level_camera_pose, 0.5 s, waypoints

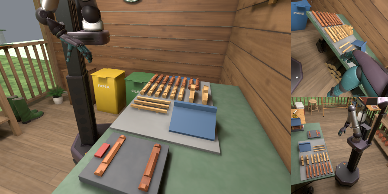R -357 194 824, 0 100 0, 100 0 9, 96, tips 15 -12 123, 21 106 124, 4 106 125, -13 107 122, -28 104 102. Base. Camera 438, 1 45 89, 100 -2 0
R411549456500600500600500509096t500500500i500500500m500500500r500500500l500500500 B500500500

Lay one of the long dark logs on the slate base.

B507367500
